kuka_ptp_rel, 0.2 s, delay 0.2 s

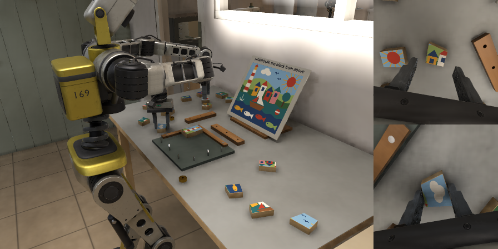R joints 84 -16 -111 87 -95 71 -132, 276 146 23, 0 0 -100, -84 54 0, 43. L joints 85 31 -98 56 92 -79 -19, 579 254 77, 0 0 -100, -70 -71 0, 63. Torso joints 430. Base. Camera -198 -1014 601, 42 81 -42, 88 -48 -5

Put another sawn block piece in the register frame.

R: PTP_REL {A1 2.80, A2 3.22, A3 2.74, A4 3.36, A5 1.86, A6 2.02, A7 10.55}
R: GRIP(40.8)
